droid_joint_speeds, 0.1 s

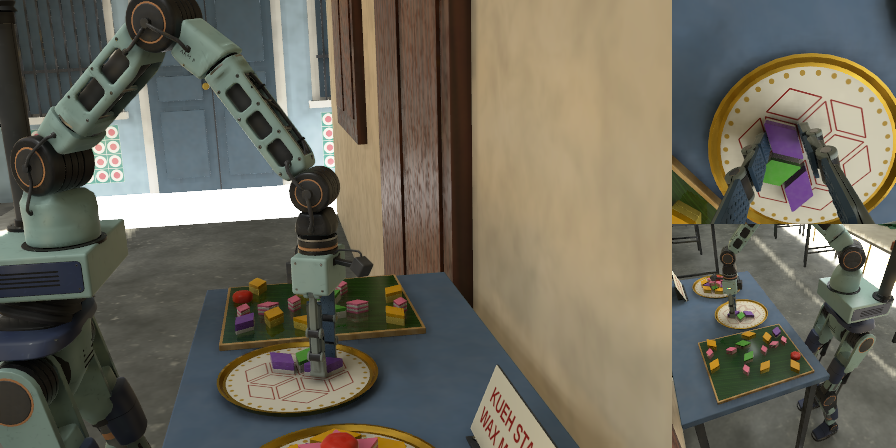R joints 28 45 6 100 -8 36 3, 492 -209 35, -1 0 -100, -36 -93 1, 41. Torso joints 428. Base. Camera 489 -1303 524, 3 97 -24, 100 -5 -5

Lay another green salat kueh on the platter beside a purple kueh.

[0.01, -0.14, 0.02, 0.03, 0.02, 0.11, -0.01, 0.70, 0.001, 0.000, 0.000, 0.00]
